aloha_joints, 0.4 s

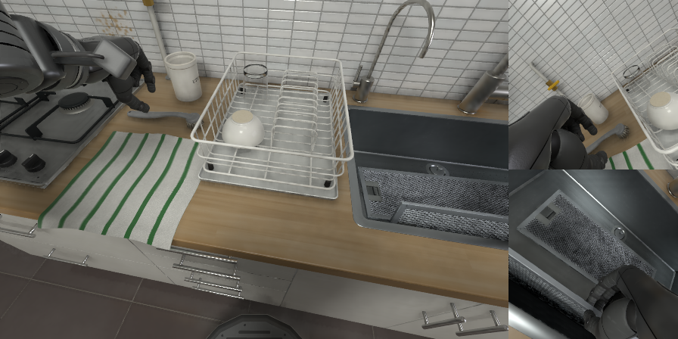R joints 91 97 -85 97 89 -80 9, 328 -560 190, -42 7 -90, 89 -15 -43, 5, tips 16 41 120, 20 60 124, 4 61 124, -12 65 122, -27 68 110. L joints 111 61 -78 130 62 -78 64, 466 188 391, 35 -5 -94, -93 13 -35, 14, tips 15 -26 124, 15 -67 125, 7 -43 74, -10 -40 66, -22 -40 59. Torso joints 245. Base. Head 0 45. Camera 113 -1 609, 65 0 -76, 0 -100 0
[1.936, 1.066, -1.359, 2.274, 1.083, -1.359, 1.115, 0.15, 0.015, -0.026, 0.124, 0.015, -0.067, 0.125, 0.007, -0.043, 0.074, -0.010, -0.040, 0.066, -0.022, -0.040, 0.059, 1.587, 1.698, -1.480, 1.693, 1.551, -1.394, 0.160, 0.05, 0.016, 0.041, 0.120, 0.020, 0.060, 0.124, 0.004, 0.061, 0.124, -0.012, 0.065, 0.122, -0.027, 0.068, 0.110, 0.245, 0.000, 0.000, 0.000, 0.003, 0.785]

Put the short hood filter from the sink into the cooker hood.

[1.929, 1.066, -1.364, 2.275, 1.074, -1.355, 1.119, 0.15, 0.015, -0.026, 0.124, 0.014, -0.068, 0.125, 0.006, -0.043, 0.073, -0.010, -0.040, 0.066, -0.022, -0.040, 0.059, 1.688, 1.773, -1.606, 1.770, 1.516, -1.272, 0.167, 0.03, 0.015, 0.037, 0.122, 0.020, 0.059, 0.124, 0.004, 0.062, 0.125, -0.012, 0.058, 0.122, -0.027, 0.061, 0.110, 0.247, 0.000, 0.000, 0.000, 0.003, 0.785]
